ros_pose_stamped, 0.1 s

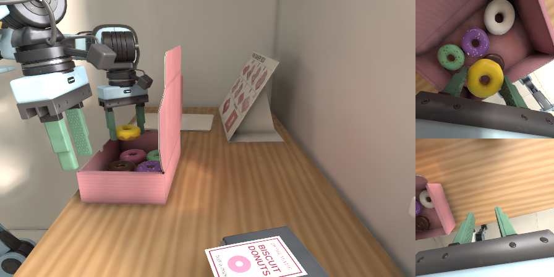R 529 -314 190, 14 -1 -99, -5 -100 0, 40. L 525 2 114, 2 -4 -100, -78 -62 1, 65. Base. Camera 714 -726 368, 2 94 -35, 100 -2 0
right_pose: {position: {x: 0.5291, y: -0.3136, z: 0.1898}, orientation: {x: 0.997, y: -0.026, z: 0.070, w: 0.001}}
right_gripper: {position: 0.0405}
left_pose: {position: {x: 0.5254, y: 0.0019, z: 0.1138}, orientation: {x: 0.900, y: -0.435, z: 0.019, w: 0.014}}
left_gripper: {position: 0.0647}
base: {forward: 0.0000, left: 0.0000, turn_left: 0.000}

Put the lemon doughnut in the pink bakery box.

right_pose: {position: {x: 0.5293, y: -0.3139, z: 0.1902}, orientation: {x: 0.997, y: -0.026, z: 0.070, w: 0.001}}
left_pose: {position: {x: 0.5168, y: -0.0473, z: 0.1135}, orientation: {x: 0.908, y: -0.418, z: 0.019, w: 0.014}}
left_gripper: {position: 0.0638}
